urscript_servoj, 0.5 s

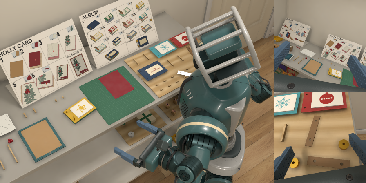R joints -51 1 75 119 -105 54 -34, 95 -597 883, 66 -39 -64, -51 -86 0, 104. L joints 8 60 78 138 -76 87 18, 272 359 1326, 93 -35 -7, -35 -94 1, 110. Torso joints 413. Base. Camera 100 991 2287, 15 -64 -75, -97 -24 1
servoj([-0.8859, 0.0160, 1.3138, 2.0726, -1.8372, 0.9478, -0.5900]) # right
rq_move(14) # right
servoj([0.1370, 1.0394, 1.3649, 2.4116, -1.3195, 1.5221, 0.3066]) # left
rq_move(0) # left
set_torso([0.413])
set_base([0.000, 0.000, 0.0000])

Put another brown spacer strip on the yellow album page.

servoj([-0.8198, -0.1074, 1.3175, 2.2079, -2.1616, 0.9263, -0.2648]) # right
set_base([0.000, 0.000, -0.0003])
